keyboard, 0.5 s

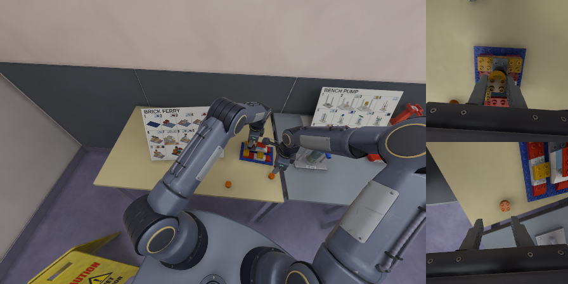R 292 675 356, 1 100 0, 38 -1 92, 46. L 206 719 528, -1 100 0, 25 0 97, 30. Base. Camera 827, 0 81 59, 100 0 0

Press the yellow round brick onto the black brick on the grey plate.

L> d7 f4 w2 q2 x9
